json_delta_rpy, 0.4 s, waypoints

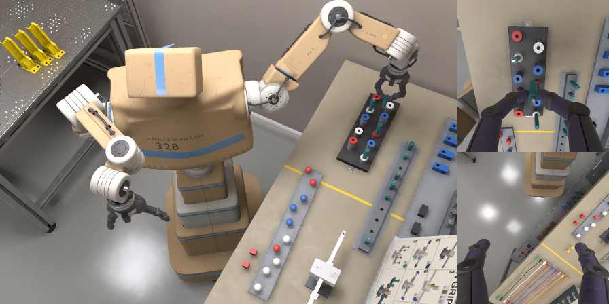R 387 -131 1257, 0 0 -100, 0 100 0, 126, tips 0 -74 146, 0 74 147. L -29 696 1047, 1 0 -100, 56 83 0, 8, tips 0 13 145, 0 -12 146. Base. Camera 851 145 2365, -50 -1 -87, 12 99 -8

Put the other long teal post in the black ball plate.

{"right": {"position": {"x": -0.1, "y": 0.2, "z": 0.2}, "rotation": {"roll": 0.0, "pitch": -0.1, "yaw": 0.0}}, "left": {"position": {"x": -86.7, "y": 20.8, "z": -6.1}, "rotation": {"roll": 0.2, "pitch": 0.4, "yaw": 0.0}, "grip": 0.00, "thumb": {"thumb_x": 0.0, "thumb_y": -19.7, "thumb_z": -9.8}, "index": {"index_x": 0.0, "index_y": 28.1, "index_z": -16.3}}}
